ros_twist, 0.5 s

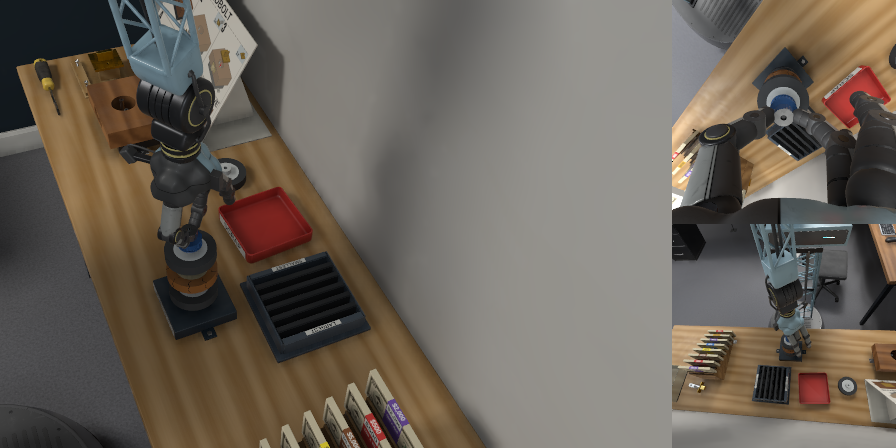R 527 -8 1017, 1 1 -100, 73 69 1, 21, tips 0 -24 175, 30 94 176, 0 20 178, -30 95 177. Camera 297 -812 1944, 37 57 -74, 89 -45 9

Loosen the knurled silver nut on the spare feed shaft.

twist: {linear: {x: -0.001, y: -0.001, z: 0.001}, angular: {x: -0.02, y: -0.01, z: 2.01}}
gripper: {position: 0.006}
thumb: {thumb_x: 0.000, thumb_y: 0.000, thumb_z: 0.000}
index: {index_x: 0.000, index_y: 0.000, index_z: 0.000}
middle: {middle_x: 0.000, middle_y: 0.000, middle_z: 0.000}
ring: {ring_x: 0.000, ring_y: 0.000, ring_z: 0.000}
